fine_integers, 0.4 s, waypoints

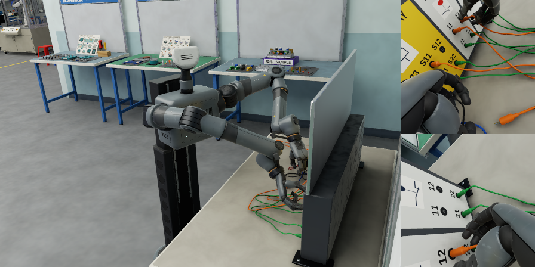R 720 52 125, 84 48 -25, 18 -69 -70, 37, tips 17 20 124, 26 74 125, 6 72 125, -13 41 67. L 514 260 87, -1 1 -100, -95 32 1, 14, tips 18 -25 108, 26 -68 109, 6 -43 74, -13 -40 66. Base. Camera 1463 -950 921, -75 54 -39, 60 80 -6
72041,5194,12517,-20019,2937,-12297,3700,1713,1955,12376,2598,7381,12451,560,7229,12471,-1313,4052,6654,51437,25977,8669,18367,-25471,-226,1384,1754,-2517,10793,2585,-6774,10931,560,-4329,7444,-1313,-4048,6643,0,0,0

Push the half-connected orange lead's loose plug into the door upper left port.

66155,1213,14902,-19940,3422,-12426,3585,1703,2084,12390,2549,7366,12471,560,7353,12478,-1307,4023,6786,51002,25512,3621,20150,-24157,-60,1408,1749,-2534,10793,2559,-6773,10934,560,-4329,7454,-1334,-4047,6596,-25,0,-9
